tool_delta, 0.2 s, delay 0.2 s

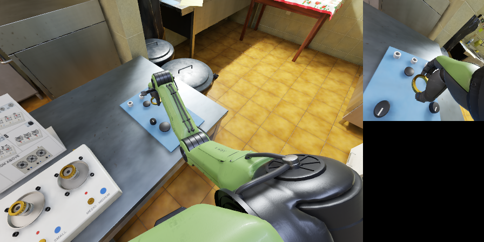R -131 585 556, 0 100 0, -43 0 90, 50, tips 15 14 124, 24 80 125, 6 79 125, -10 40 59. Base. Head -26 54. Camera 672, 0 81 58, 100 0 0

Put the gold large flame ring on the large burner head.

R500500418500500500486t500514498i499492499m500493498r500501498 B500500500 E500500
